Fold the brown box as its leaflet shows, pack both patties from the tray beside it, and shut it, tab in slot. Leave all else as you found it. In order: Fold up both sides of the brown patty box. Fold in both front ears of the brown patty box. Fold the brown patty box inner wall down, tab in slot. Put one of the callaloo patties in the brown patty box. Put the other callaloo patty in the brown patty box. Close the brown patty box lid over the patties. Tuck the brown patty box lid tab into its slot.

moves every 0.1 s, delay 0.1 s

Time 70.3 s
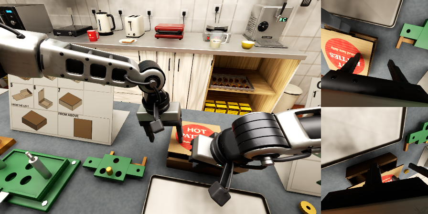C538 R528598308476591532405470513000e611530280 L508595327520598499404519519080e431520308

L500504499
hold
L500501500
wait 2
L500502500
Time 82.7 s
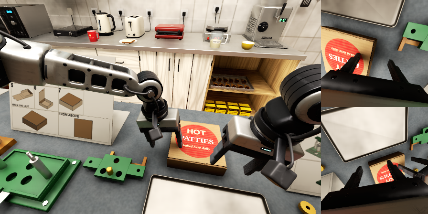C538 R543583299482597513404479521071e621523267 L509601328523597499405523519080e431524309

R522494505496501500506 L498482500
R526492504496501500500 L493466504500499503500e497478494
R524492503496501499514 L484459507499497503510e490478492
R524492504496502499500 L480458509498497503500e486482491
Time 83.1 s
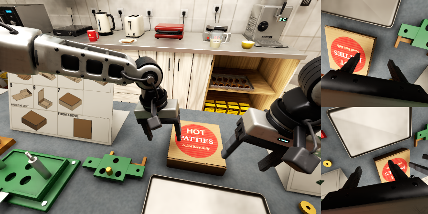C538 R552580300482598509405480523090e624523261 L506591328519598498404519518080e430519308

R523493504496501499500 L481462508497497502500e488485491
R514496502497501499500 L489476505
hold
R500501501500500500500
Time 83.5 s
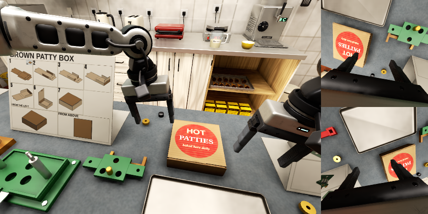C538 R559578301483598504405483526091e627524256 L500578331517598496403518514090e425513304

L500501500
hold
R500500500
hold
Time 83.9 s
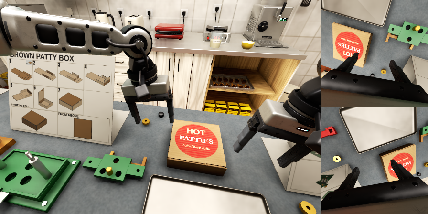C538 R559578302483598504405482526091e627524256 L500578331517598496403517514090e425513304

hold
hold
hold
hold
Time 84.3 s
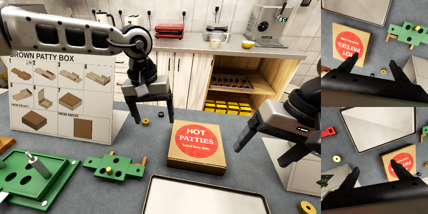C538 R560578302483598504405482526091e627524256 L500578331517598496403517514090e425513304

hold
hold
hold
hold
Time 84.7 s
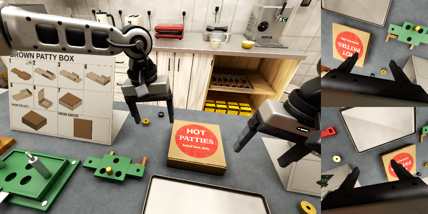C538 R560578302483598504405482526091e627524256 L500578331517598496403517514090e425513304

done
